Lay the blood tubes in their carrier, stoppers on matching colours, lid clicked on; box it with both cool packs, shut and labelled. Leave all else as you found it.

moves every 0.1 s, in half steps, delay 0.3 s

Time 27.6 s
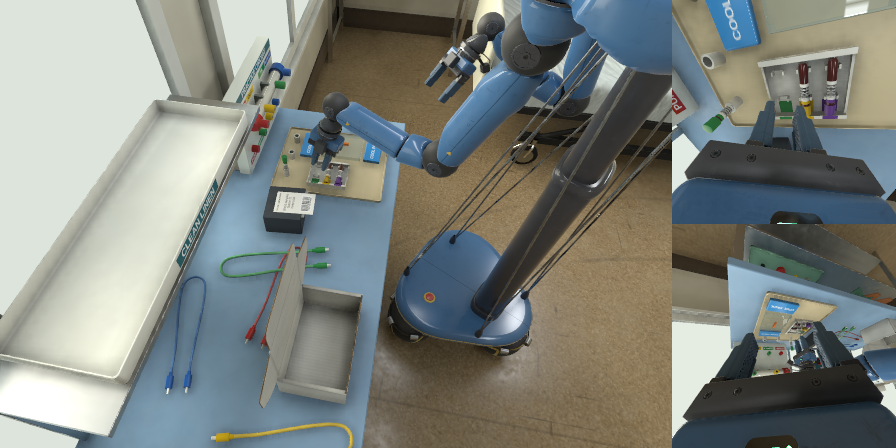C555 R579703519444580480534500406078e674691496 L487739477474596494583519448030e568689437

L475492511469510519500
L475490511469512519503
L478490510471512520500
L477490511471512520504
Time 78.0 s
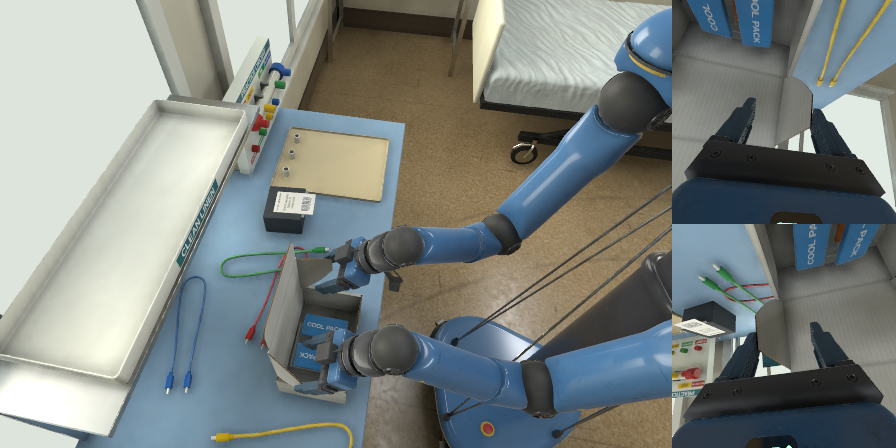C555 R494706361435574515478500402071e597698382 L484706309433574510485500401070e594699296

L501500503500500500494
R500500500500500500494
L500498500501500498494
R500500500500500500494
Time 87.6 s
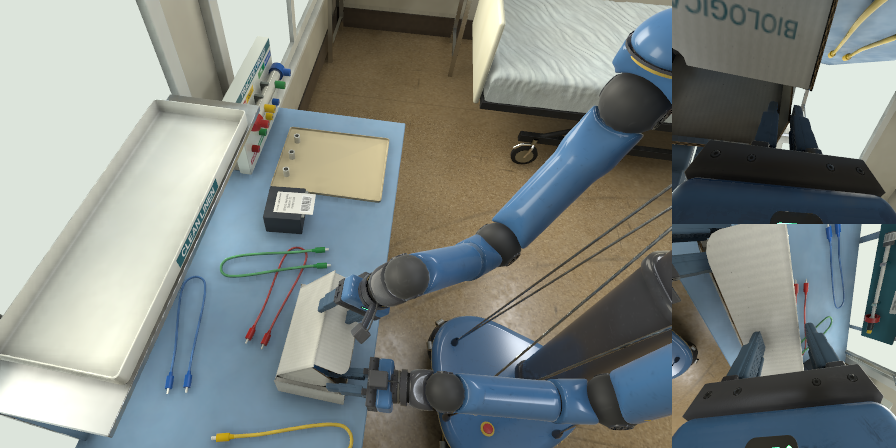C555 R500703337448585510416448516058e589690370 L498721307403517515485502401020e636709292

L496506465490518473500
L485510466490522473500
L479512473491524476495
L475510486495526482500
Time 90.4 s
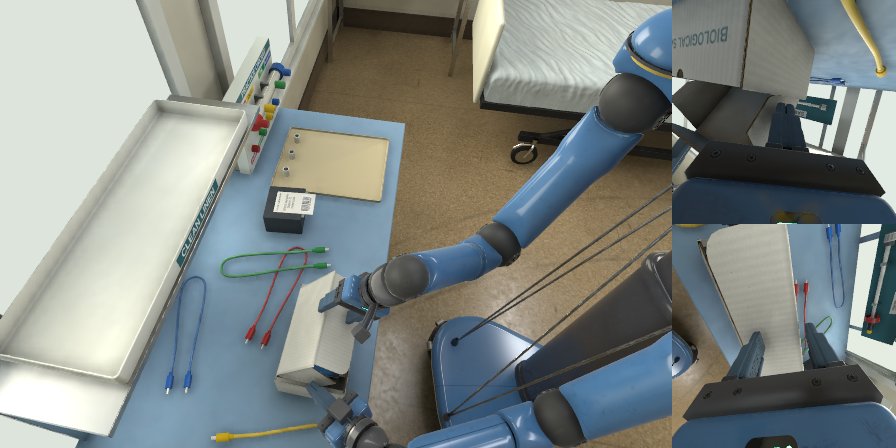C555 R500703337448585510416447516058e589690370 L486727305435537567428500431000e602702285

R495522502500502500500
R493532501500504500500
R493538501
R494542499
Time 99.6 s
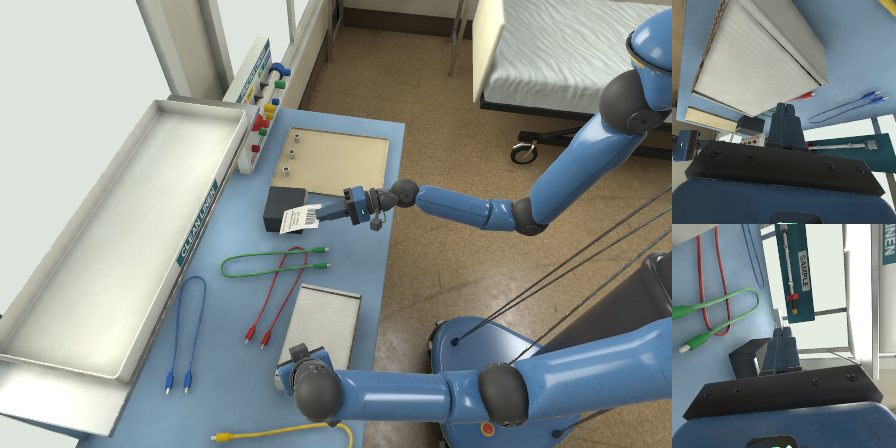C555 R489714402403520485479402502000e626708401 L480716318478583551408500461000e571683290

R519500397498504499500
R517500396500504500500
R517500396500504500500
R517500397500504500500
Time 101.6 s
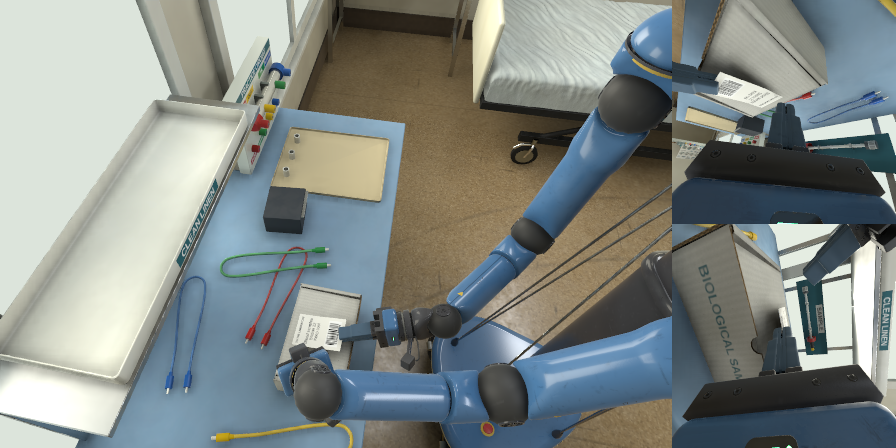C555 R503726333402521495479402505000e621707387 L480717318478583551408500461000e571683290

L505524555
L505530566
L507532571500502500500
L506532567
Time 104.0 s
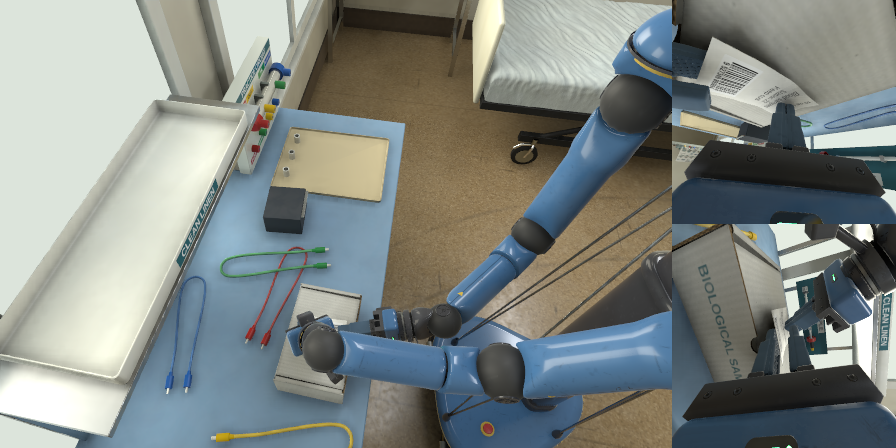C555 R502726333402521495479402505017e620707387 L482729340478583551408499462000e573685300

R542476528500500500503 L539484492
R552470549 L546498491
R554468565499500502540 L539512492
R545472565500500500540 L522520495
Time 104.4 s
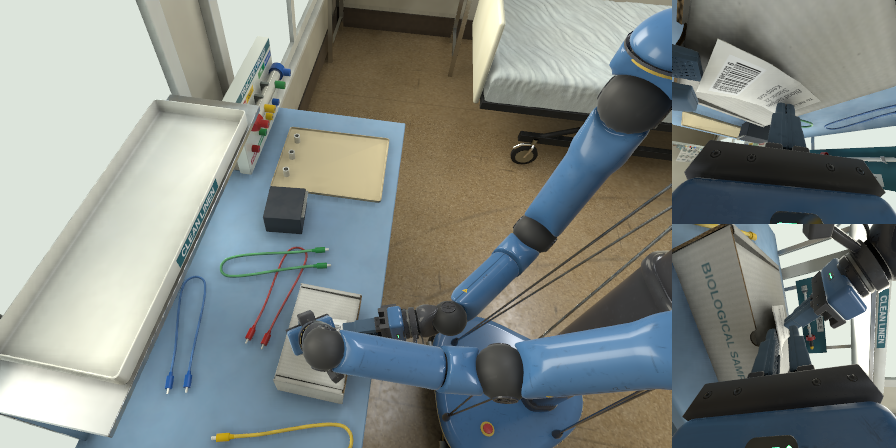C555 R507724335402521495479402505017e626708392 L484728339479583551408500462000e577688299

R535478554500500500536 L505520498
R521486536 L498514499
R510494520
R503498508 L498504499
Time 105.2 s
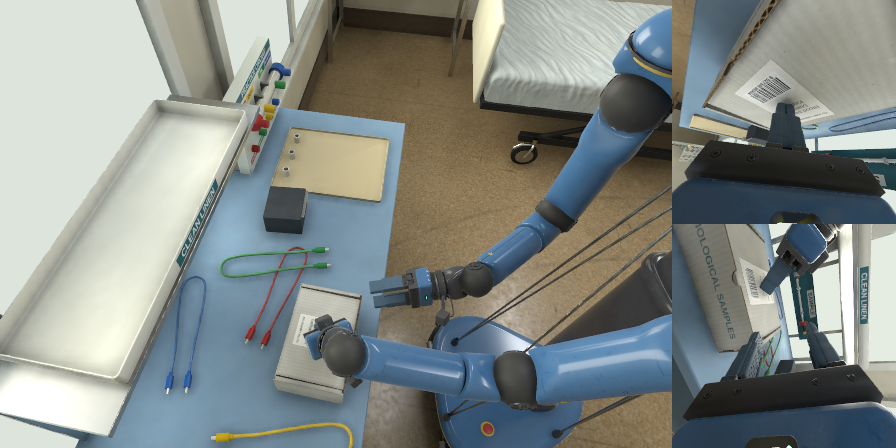C555 R521716352402521495479402505060e641709404 L491729338478583552408500462000e582692298

L538514493
L521520497
L505520498
L498514499
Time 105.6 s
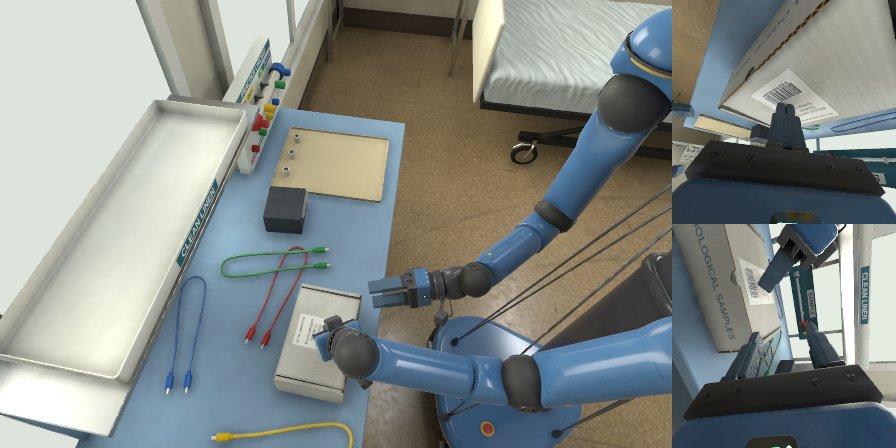C555 R521715352402521495479402505060e641709404 L500729336478583551408500462000e590697297

hold
hold
hold
hold
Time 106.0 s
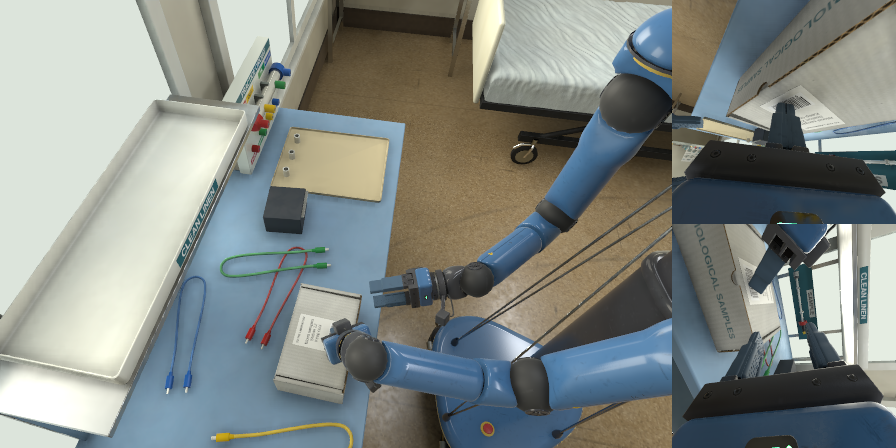C555 R521715352402521495479402505060e641709404 L500730336478583552408499462000e591697297

hold
R496500498
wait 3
R498502499 L498496499
L499476497498500499523
L502450486500500500500
L513438466500500500540
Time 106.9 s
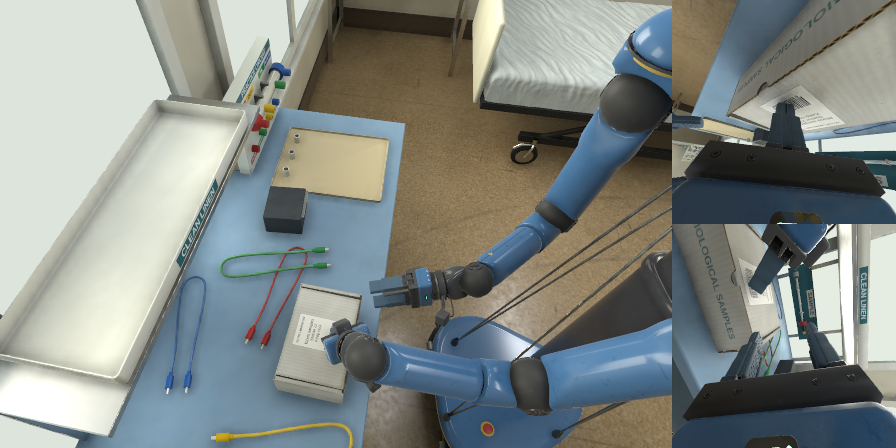C555 R521715352402521495479402505060e641709404 L500730336479583552408500462000e591697297

L522436442500500500540
L527440427500500500538
L525446428
L520456437
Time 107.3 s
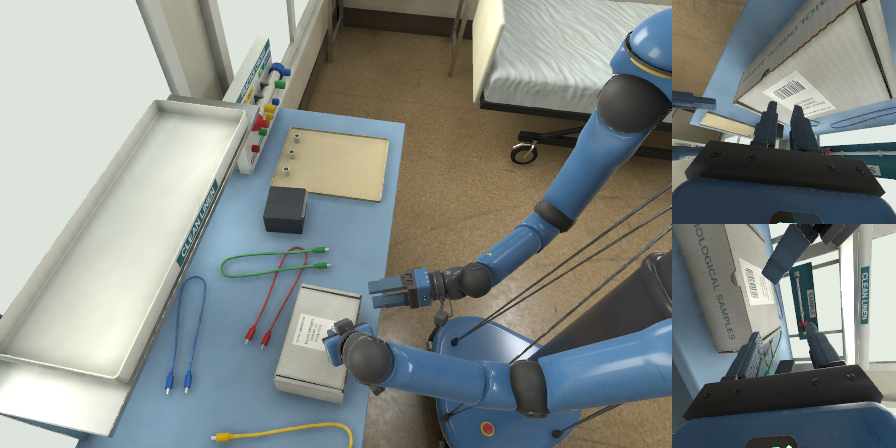C555 R521716352402521495479402505060e641709404 L504716326478583551408500461043e590697295

L514468456
L509482476
L505492489
hold
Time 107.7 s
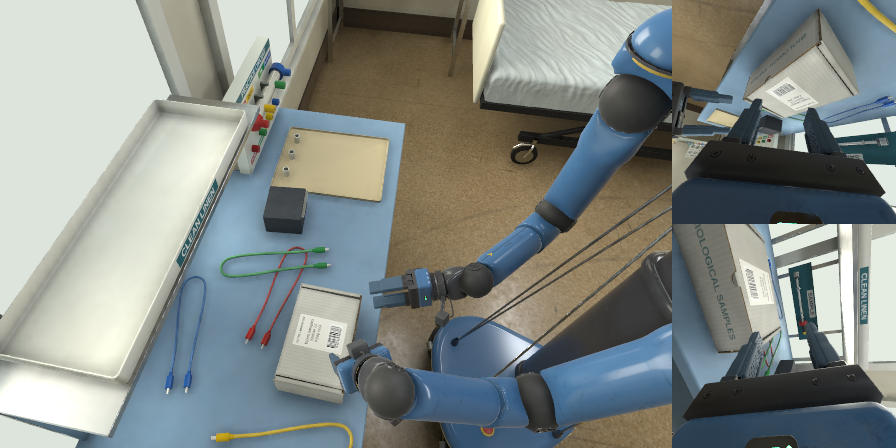C555 R521716352402521495479402505060e641709404 L507708315478583552408499461060e590697289

hold
hold
hold
hold
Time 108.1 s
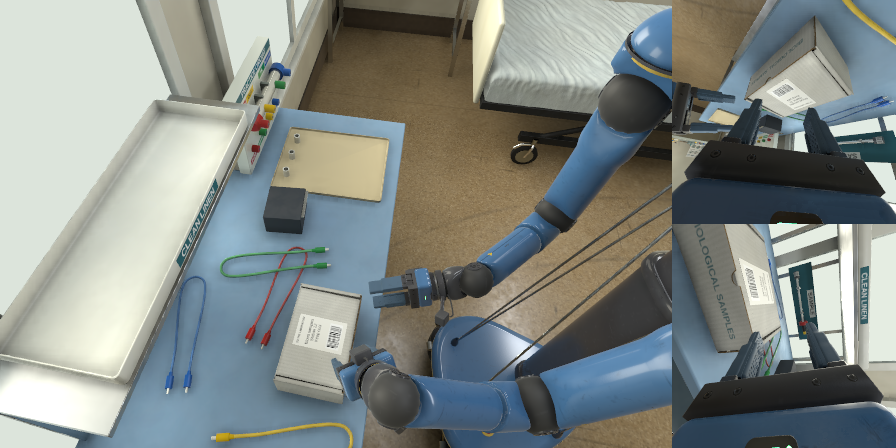C555 R521716352402521495479402505060e641709404 L508707313478583551408500462060e590697289

hold
hold
hold
hold
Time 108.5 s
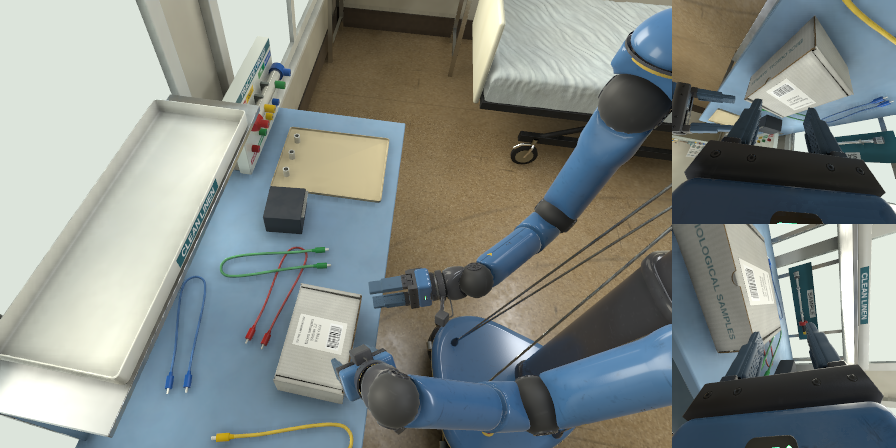C555 R521716352402521495479402505060e641709404 L508707314478583551408500462060e590697289

hold
hold
hold
hold
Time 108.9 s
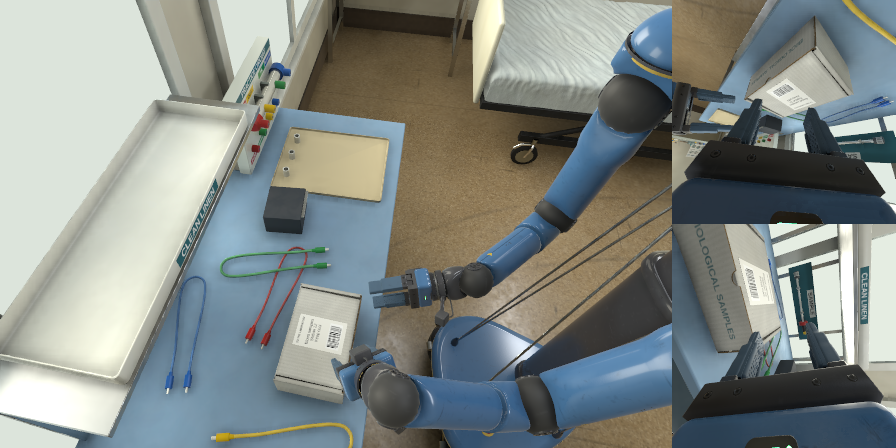C555 R521716352402521495479402505060e641709404 L508707314478583551408500462060e590697289

done
